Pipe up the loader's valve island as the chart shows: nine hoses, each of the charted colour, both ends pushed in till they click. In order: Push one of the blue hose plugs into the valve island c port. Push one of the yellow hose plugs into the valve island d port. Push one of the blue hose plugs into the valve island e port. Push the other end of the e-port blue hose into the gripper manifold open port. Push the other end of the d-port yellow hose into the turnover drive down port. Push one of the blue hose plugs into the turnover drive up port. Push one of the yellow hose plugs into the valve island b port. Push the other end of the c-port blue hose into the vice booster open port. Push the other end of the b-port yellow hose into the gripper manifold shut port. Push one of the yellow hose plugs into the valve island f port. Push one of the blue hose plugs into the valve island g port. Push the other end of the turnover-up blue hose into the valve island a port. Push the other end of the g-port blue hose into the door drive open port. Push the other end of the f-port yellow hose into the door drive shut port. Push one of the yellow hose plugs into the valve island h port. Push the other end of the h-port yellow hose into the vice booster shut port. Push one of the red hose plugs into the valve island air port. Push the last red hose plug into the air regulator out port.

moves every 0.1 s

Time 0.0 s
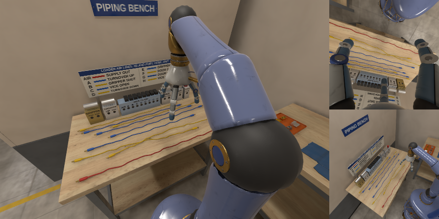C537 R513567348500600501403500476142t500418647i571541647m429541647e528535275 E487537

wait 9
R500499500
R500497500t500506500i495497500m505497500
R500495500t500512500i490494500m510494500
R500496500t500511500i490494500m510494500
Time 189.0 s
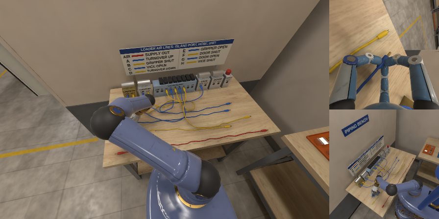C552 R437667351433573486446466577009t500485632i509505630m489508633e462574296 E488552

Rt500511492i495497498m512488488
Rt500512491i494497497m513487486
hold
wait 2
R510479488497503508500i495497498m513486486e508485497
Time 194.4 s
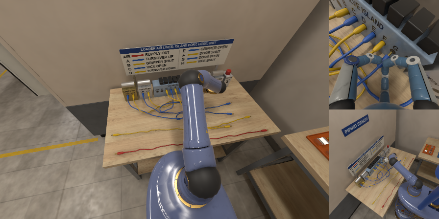C552 R547661423448564557582518555006t500486634i505503628m490509635e526578345 E488552

R500501500i500500502
hold
R501501500
hold
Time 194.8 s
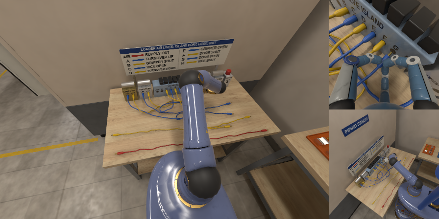C552 R548662423448563557582518555006t500486634i505503628m490509635e526579345 E488552

R500500500
Rt500505497
Ri500501501
Rm506495495
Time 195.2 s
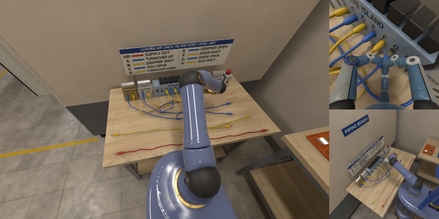C552 R547662423448563557582518555006t500486634i505503628m490509635e526579345 E488552

R500499501
R500499502
R500500503i500500501
R499500504
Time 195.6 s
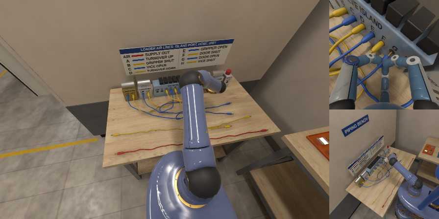C552 R547662424448563557582518555006t500487634i505503628m490509635e526579345 E488552

R499499504t500504497
R500498503
R501498503
R500499503
